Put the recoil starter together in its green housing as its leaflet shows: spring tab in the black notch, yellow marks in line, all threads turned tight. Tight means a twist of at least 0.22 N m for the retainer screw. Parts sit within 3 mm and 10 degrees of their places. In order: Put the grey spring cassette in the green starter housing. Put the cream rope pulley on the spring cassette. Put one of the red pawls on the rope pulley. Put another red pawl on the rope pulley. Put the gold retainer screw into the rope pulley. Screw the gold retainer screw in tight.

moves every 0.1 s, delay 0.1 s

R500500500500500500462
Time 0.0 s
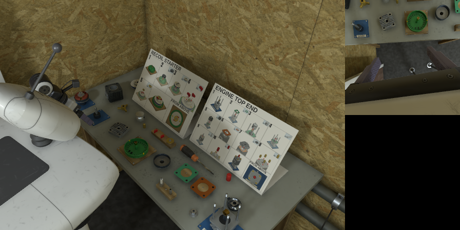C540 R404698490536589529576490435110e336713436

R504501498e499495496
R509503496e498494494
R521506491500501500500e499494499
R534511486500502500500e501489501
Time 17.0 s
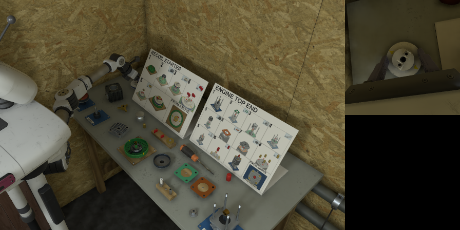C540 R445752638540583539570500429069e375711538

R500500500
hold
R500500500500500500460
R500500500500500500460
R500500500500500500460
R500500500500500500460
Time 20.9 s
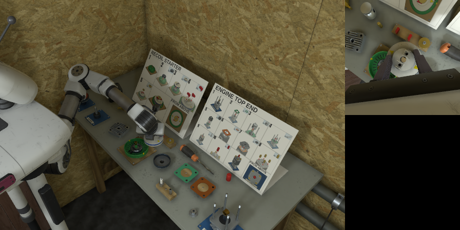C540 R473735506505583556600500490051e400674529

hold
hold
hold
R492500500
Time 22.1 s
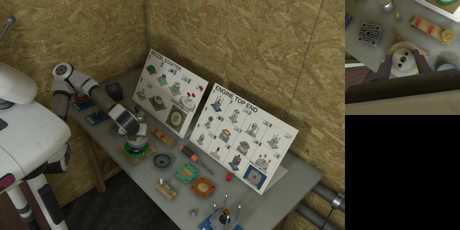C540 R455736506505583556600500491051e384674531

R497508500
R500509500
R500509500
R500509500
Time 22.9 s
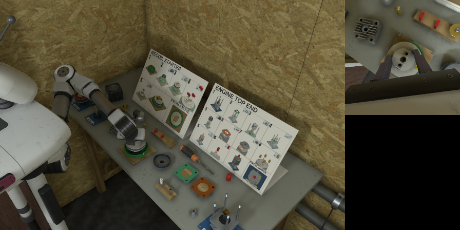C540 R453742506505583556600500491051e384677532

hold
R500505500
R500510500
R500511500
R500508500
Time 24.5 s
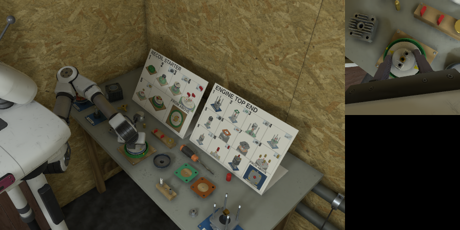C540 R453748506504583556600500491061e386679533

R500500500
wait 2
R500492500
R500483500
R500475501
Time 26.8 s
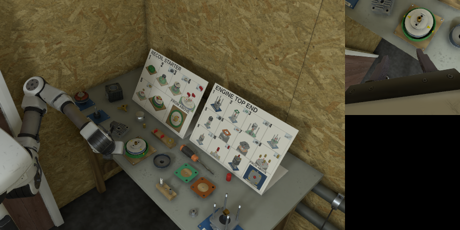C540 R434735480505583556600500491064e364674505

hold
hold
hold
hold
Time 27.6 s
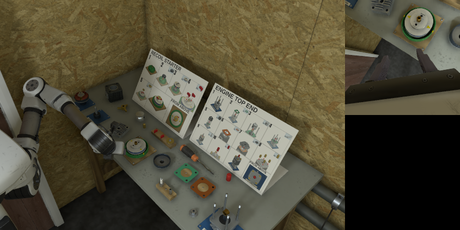C540 R436735481504583556600500492064e364674504

R538503531502490500500
R546505536504485500500
R548506538505481500500
R549506539505478500500
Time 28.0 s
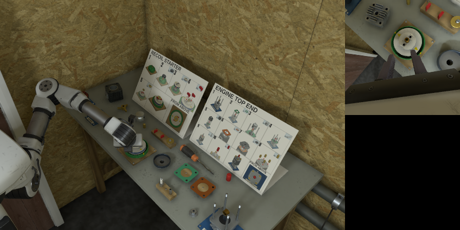C540 R452737494494581559600501509038e375675504

R548506539506476501500
R548508538506474502500
R546511535506474502500
R540514531505476502500e558522475
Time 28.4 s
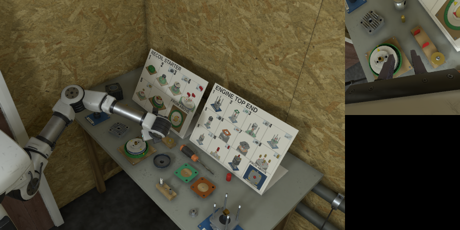C540 R471740510471576558590501543038e399680499

R533515525505480502500e550518472
R521515516504487501500e535512478
R511515508502494500500e519507487
R503510503501498500500e507501494
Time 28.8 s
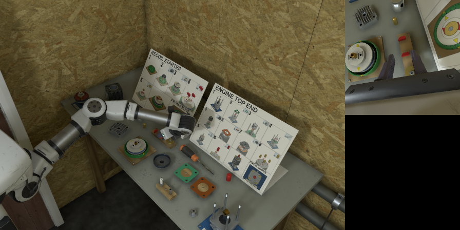C540 R483746519455572553577501564038e420688489

hold
hold
hold
R496502505500499500500
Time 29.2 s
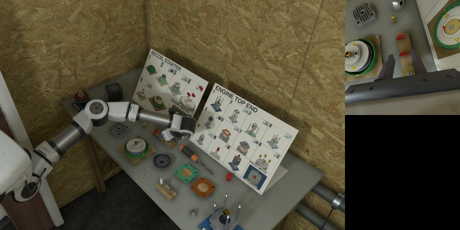C540 R483747520455572553576500565038e422688487

R493504510500498500500
R494508509500498500500
R498509503
R500507499
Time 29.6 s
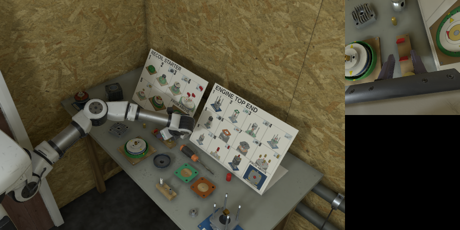C540 R481750523453572552575500567038e421689489

hold
hold
hold
R500500500500500500462
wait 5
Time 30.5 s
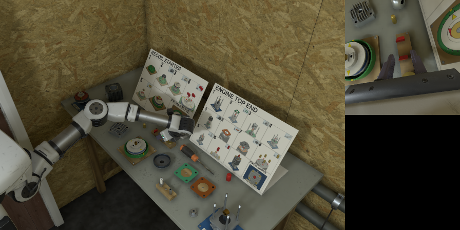C540 R481751522454572552575500567038e421690489

hold
hold
R500497500
R500492500
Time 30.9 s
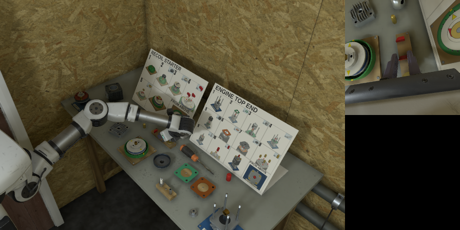C540 R481751522454572552575500567023e421690489

R497486499500504499500
R492483496500511499500
R485481493500520500500
R478482488499529501500
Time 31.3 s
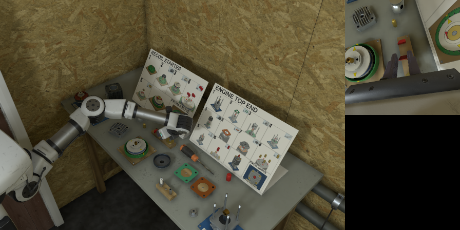C540 R480746522458572555579499561023e417685490

R473485485499535500500e439476524
R471488484499539500500e431494530
R472490484499540500500e426509531
R473491483500541500500e424519527
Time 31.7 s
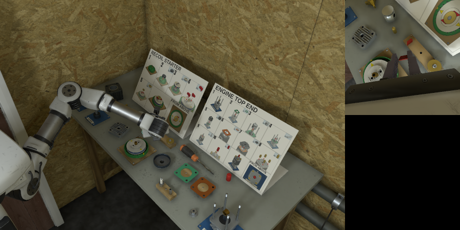C540 R470740516488572568598500518023e393675499

R473492483500540499500e421519519
R473494484500540499500e417512508
R474496484500539500500e417511500
R476501484500537500500e422516494
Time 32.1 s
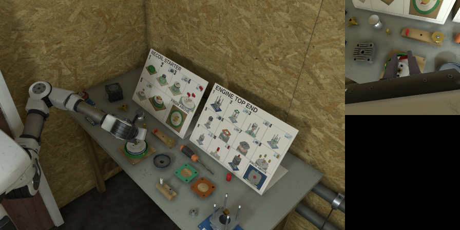C540 R459736509527572564592500461023e361681507

R481506487500530500500e437518492
R488511492500519500500e461516494
R495511496499509500500e483510497
hold
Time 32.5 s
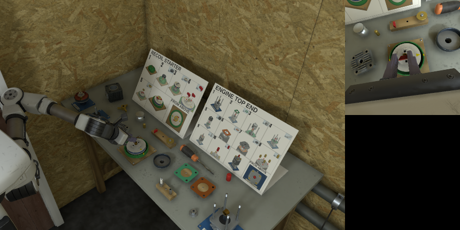C540 R450738504551572548568501427023e336687504

hold
hold
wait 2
R500501501
hold
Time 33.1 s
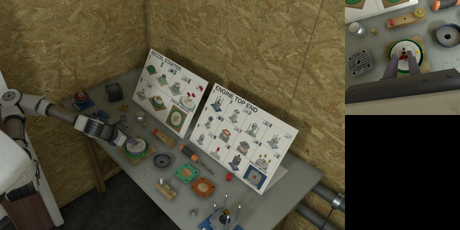C540 R450740503552572546566500425023e334688504

hold
hold
R499502502
R498505502
R499507502
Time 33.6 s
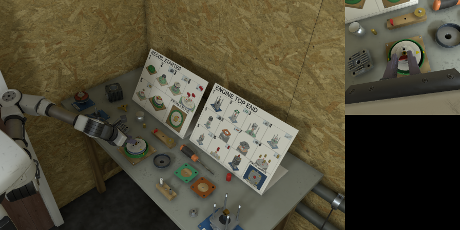C540 R450740504552572546566500425023e334688504

R500507500501501500500
R500507500
R500507500500500500500
R500505500
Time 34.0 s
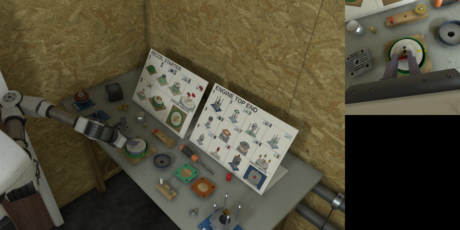C540 R450743504552572546565501424023e334690504

R500502500
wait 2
R500501500500500500510
R500501500500500500509
hold
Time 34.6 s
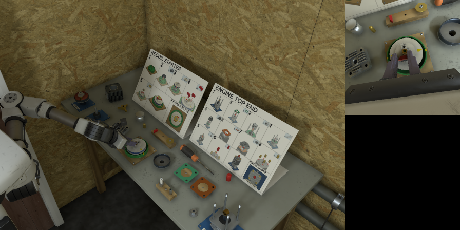C540 R450744504552572546566500425023e334691505

hold
hold
hold
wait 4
R500495500
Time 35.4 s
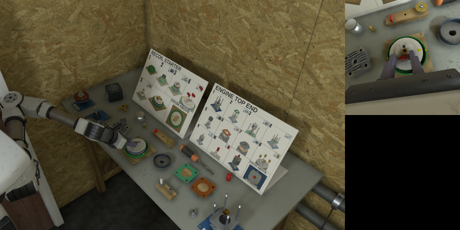C540 R450745504552572546566500425032e334691505

R501490501500501500500
R504487505500508500500
R508487510500516500506
R513490515500524500500
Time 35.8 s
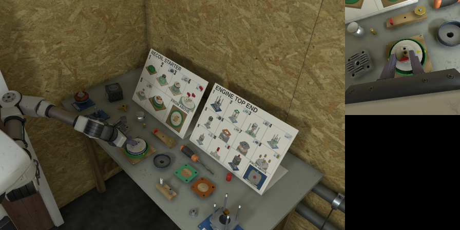C540 R450741505554572544562500422032e332690504

R517494518500530500500e489496494
R518496520500532500500e497502499
R518497520500532499500e504518506
R518499519500532499500e511542513
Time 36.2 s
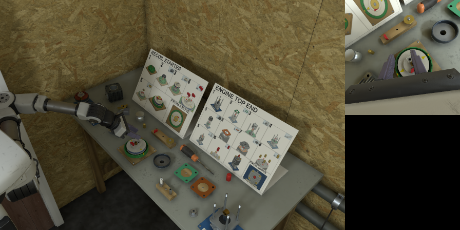C540 R457738512566573520528500404038e328690502

R518502521501534500500e526552517
R519504522501537500500e540552518
R520506523501539500500
R520509524500540500500
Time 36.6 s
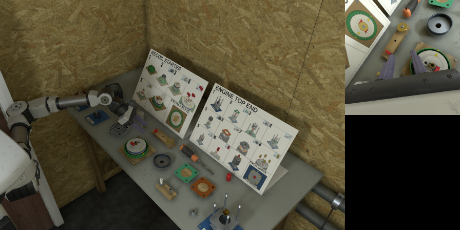C540 R464738521568572486480500402038e338708508

R519511523501538500500
R517513520501533500500
R511515514501523500500
R505515508501512500500
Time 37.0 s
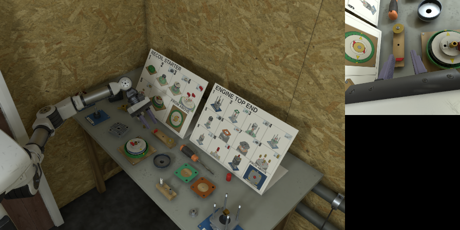C540 R472743530551572453433499426038e365716512

R501510504501504500500
hold
R500501501
hold
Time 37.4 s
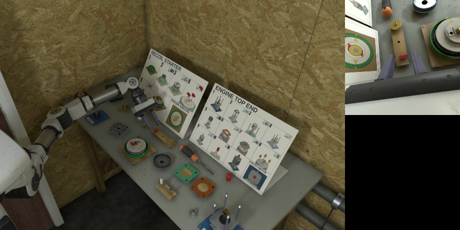C540 R473747532546572448425500434038e373717511

hold
R503503497500501500500
R506507493500502500500
R506511493
R503511497
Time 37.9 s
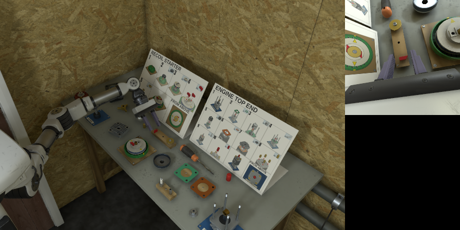C540 R474748531545572447424500435038e374717511

R501507499
hold
hold
hold
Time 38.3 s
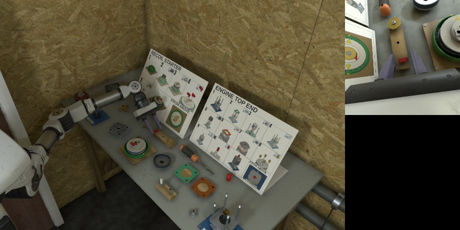C540 R475751530545572447424500435038e374719511

hold
hold
R500499500
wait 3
R500500500500500500462
hold
hold
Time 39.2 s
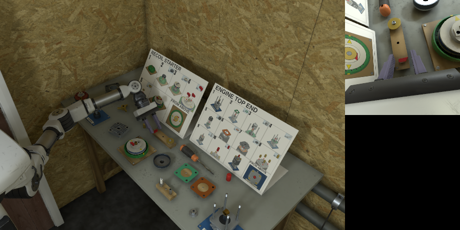C540 R475751530545572447424500435038e374719511

hold
hold
hold
R500498500
R500493500
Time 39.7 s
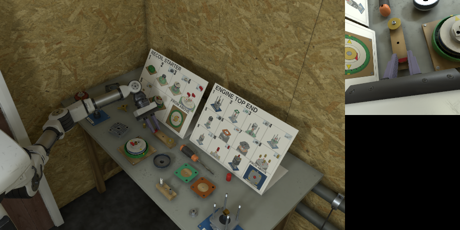C540 R475751530545572447424500435023e374719511

R499487498500497500500
R497482494500490500500
R493481490500480500500
R489481485500469500500
